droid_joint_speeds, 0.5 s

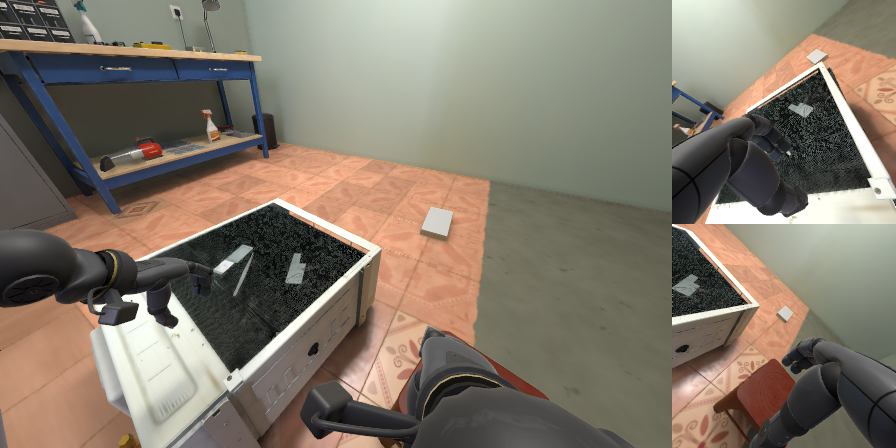R joints 16 -1 -56 114 -36 -86 48, 413 16 494, 0 0 -100, 100 0 0, 83, tips 17 -11 104, 26 92 107, 7 92 107. L joints -25 21 15 128 10 -47 25, 357 390 454, 0 0 -100, -96 -28 0, 48, tips 17 -8 106, 26 -72 107, 7 -72 107. Torso joints 65. Camera 284 47 780, 71 43 -56, 52 -85 0

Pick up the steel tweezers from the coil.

[0.00, 0.00, 0.00, 0.00, 0.00, 0.00, 0.00, 0.00, 0.000, 0.000, 0.000, 0.000, 0.000, 0.000, 0.000, 0.000, 0.000, 0.34, -0.27, 0.00, -0.12, -0.45, -0.36, 0.49, 0.77, 0.000, -0.014, 0.000, 0.000, 0.023, 0.000, 0.000, 0.023, 0.000, 0.000]
